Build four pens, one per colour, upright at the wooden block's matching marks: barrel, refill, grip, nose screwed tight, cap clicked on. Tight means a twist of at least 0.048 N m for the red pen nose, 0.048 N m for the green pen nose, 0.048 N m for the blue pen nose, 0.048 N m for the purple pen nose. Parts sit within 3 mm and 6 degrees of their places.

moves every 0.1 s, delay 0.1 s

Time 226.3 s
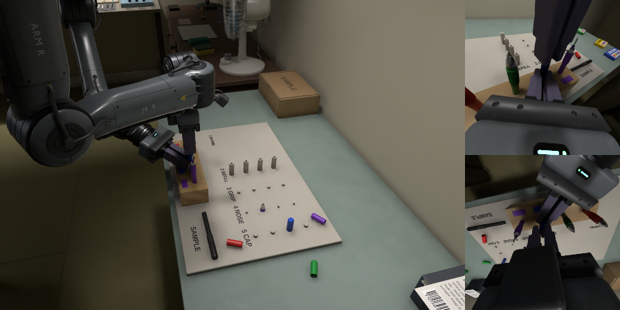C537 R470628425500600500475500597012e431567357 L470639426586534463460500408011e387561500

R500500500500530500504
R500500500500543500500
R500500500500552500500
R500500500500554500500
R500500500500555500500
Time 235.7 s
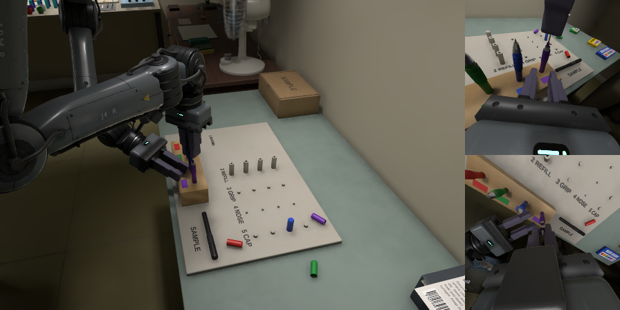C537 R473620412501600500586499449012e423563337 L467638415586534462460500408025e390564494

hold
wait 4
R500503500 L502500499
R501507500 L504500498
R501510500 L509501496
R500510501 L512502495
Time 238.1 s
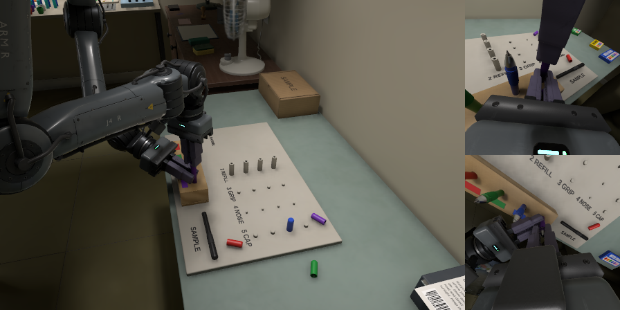C537 R473627412501600499586499449012e424563337 L474639412586534462460500408011e394565491

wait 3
R499501500500502501500
R499501500501515501500
R499501500500530500500
R500501500500542500500
R500501500500550500500
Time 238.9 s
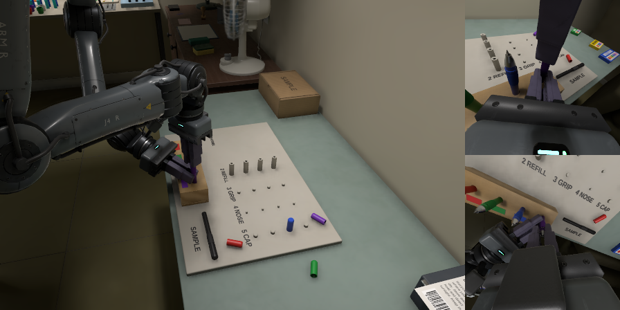C537 R473627412500600500572500431012e424563337 L474639412586534462460500408011e394565491

R499501500500554500500 L499500500
R500501500500554500500
R500501500500554500500
R500501500500554500500
R500501500500554500500
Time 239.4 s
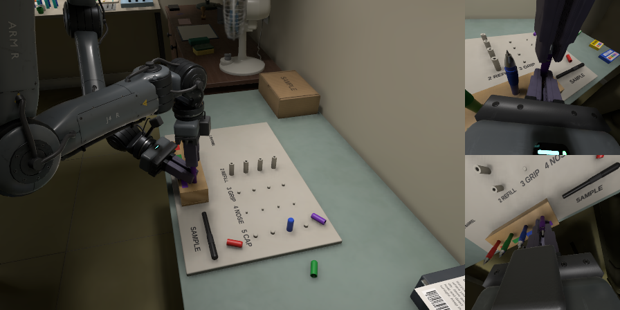C537 R473627412500600500482500402012e428563336 L474639412586534462460500408011e394565491

R500501500500555500500
R500501500501555500500
R500501500500554500500
R500501500500554500500
R500501500500554500500
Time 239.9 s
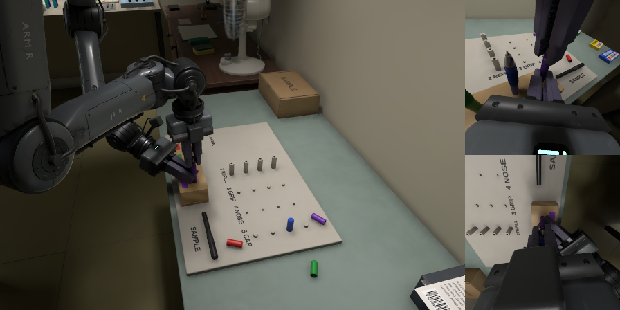C537 R473627412500600500406500466012e432564338 L474639412586534462460500408011e394565491

R500501500500555500500
R500501500500553500500
R500501500500546500500e506502504
R500501500500537500500
R500501500500521500500e501500501
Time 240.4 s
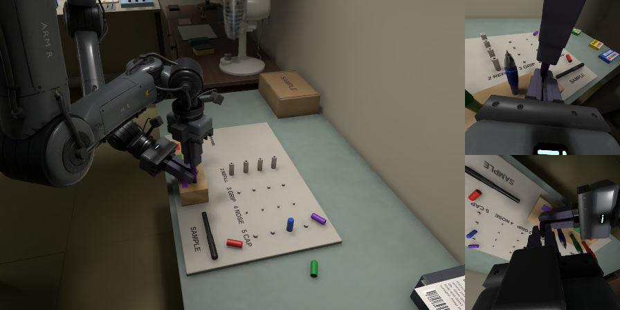C537 R473627412500600500419500559012e437566341 L474639412586534462460500408011e394565491

hold
R500501500500502500500
hold
hold
R500500500
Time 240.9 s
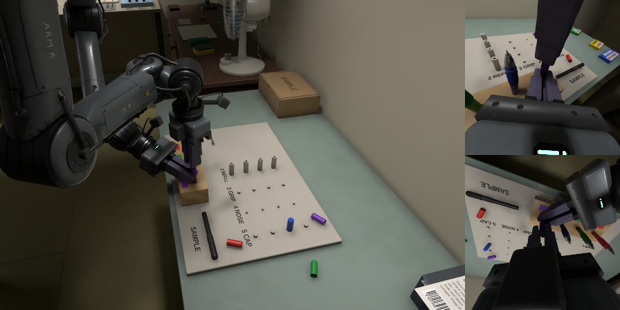C537 R473627412500600500432500573012e437566341 L474639412586534462460500408011e394565491

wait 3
R500500500500500500510
R500500500500500500507
hold
hold
R499500500500499500500
R499500500500487500500
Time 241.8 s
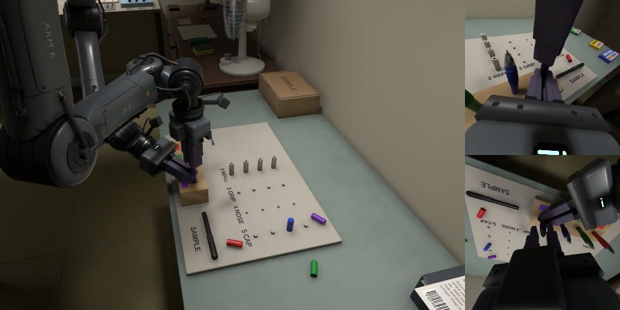C537 R473627412500600500432500573019e437566341 L474639412586534462460500408011e394565491

R500501500500471500500
R500501500500457500500
R500500501500447500500
R500500500500444500500
R500500500501443500500
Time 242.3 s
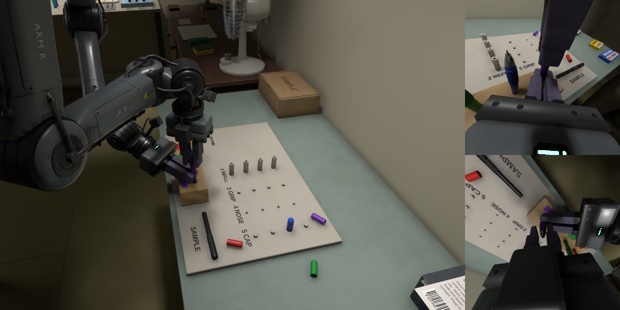C537 R473628412500600499402500519019e434565339 L474639412586534462460500408011e394565491

R500500500501443500500
R500500501500443500500
R500500500500442500500
R500500500500443500500
R499500500500443500500
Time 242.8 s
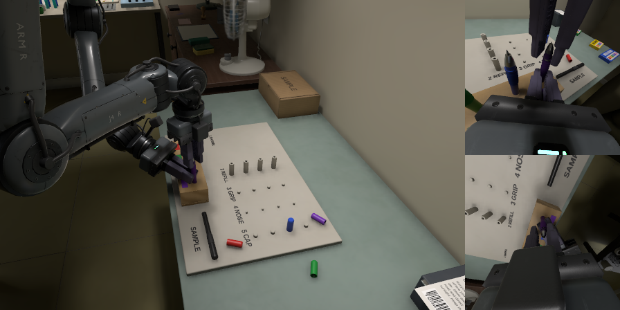C537 R473628412500600500439500421019e429564336 L474639412586534462460500408011e394565491

R500500500500443500500
R499500500500443501500
R500500500500443501500
R500500500501443500500
R500500500501442500500
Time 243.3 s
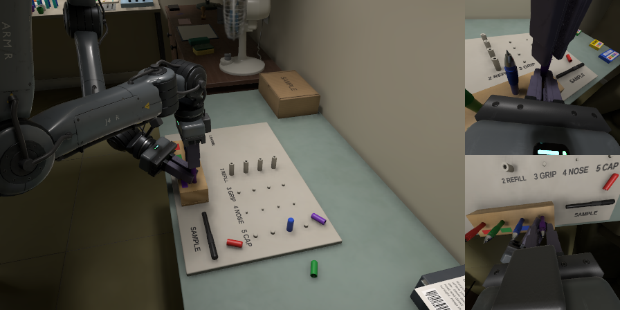C537 R473628412500600499543500410019e425563337 L474639412586534462460500408011e394565491

R500500500500442500500
R500500501500443500500
R500500501500443500500
R499500500500443500500
R500500500500443500500
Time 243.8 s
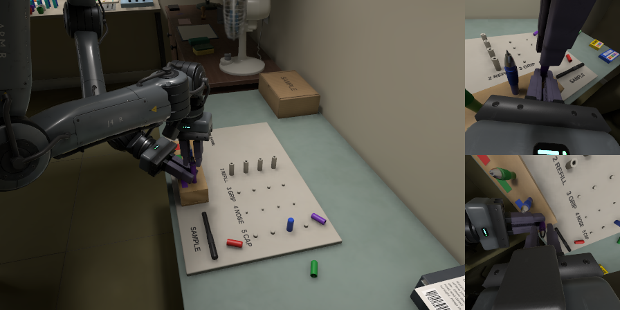C537 R473628412500600500600500499019e423564340 L474639412586534462460500408011e394565491

R500500500500442500500
R500500500500442500500
R500500500500443500500
R500500500500450500500
R499500500500459500488
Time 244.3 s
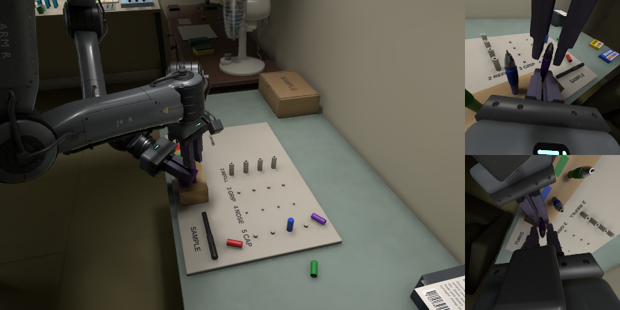C537 R473628412500600500546500589019e423565345 L474639412586534462460500408011e394565491

R499500500500475500500
hold
hold
R500500500500500500500
hold
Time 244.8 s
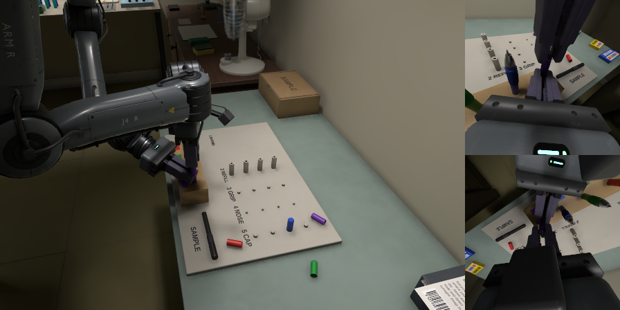C537 R473628412500600500507500600013e423566348 L474639412586534462460500408011e394565491

R500500500500501500500
R500500500500512500500
R500500500500527500504
R500500500500540500500
R500500500500549500500
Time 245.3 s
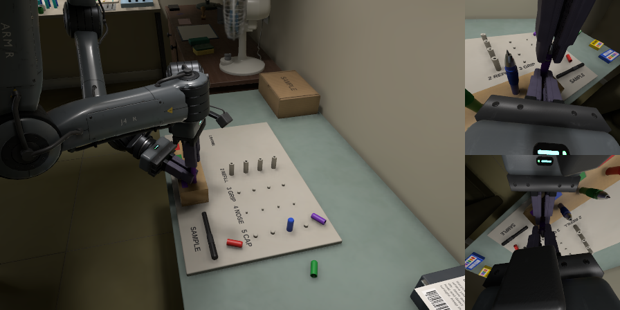C537 R473628412500600500527500596012e423565347 L474639412586534462460500408011e394565491

R500500500500553500500
R500500500500554500500
R500500500500553500500
R500500500500553500500
R500500500500554500500
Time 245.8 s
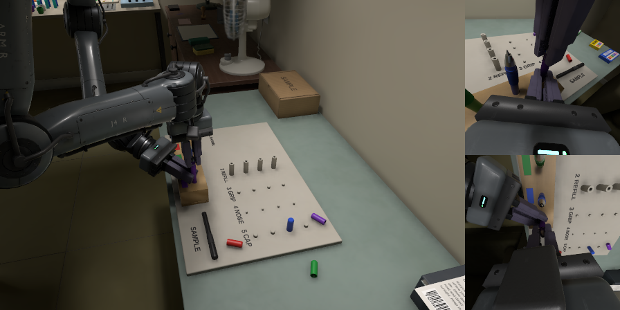C537 R473628412500600500595500530013e423564341 L474639412586534462460500408011e394565491

R500500500500554500500
R500500500500554500500
R500500500500553500500
R500500500500553500500
R500500500500554500500
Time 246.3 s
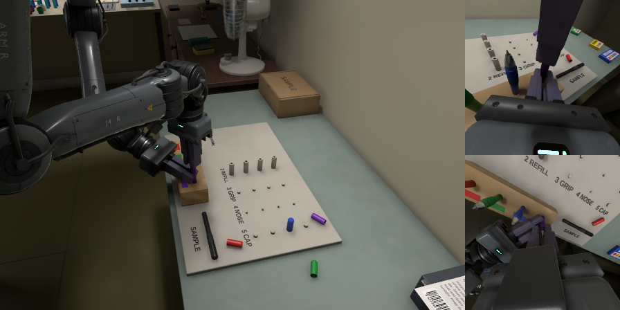C537 R473628412500600500574500433013e424563337 L474639412586534462460500408011e394565491

R500500500500554500500 L500500500
R500500500500553500500
R500500500500553500500
R500500500500554500500
R500500500500554500500
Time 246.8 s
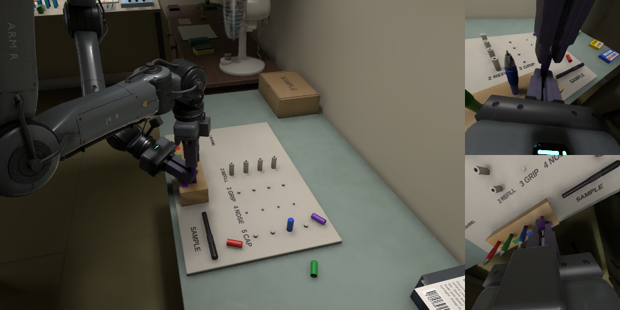C537 R473628412500600500480499402013e427564336 L474639412586534462460500408011e394565491

R500500500500553500500
R500500500500553500500
R500500500500554500500
R500500500500554500500
R500500500500553500500
